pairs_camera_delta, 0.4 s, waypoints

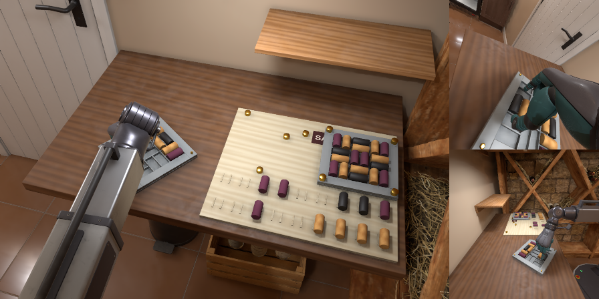R -264 12 1073, 0 66 75, -61 -60 52, 35, tips 14 10 122, 15 86 123, 7 34 78, -8 30 71, -17 30 63. Base. Camera 1725, 0 -66 -75

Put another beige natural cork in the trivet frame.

position x=+132 y=+25 z=-53 rotation rx=+2.0 ry=+9.3 rz=+11.3 grip=+3 thumb thumb_x=+0 thumb_y=-1 thumb_z=+0 index index_x=+0 index_y=+1 index_z=+0 middle middle_x=-1 middle_y=+2 middle_z=+8 ring ring_x=-1 ring_y=+2 ring_z=+7 little little_x=-1 little_y=+3 little_z=+8 | base forward=+0 left=+0 turn_left=+0.0
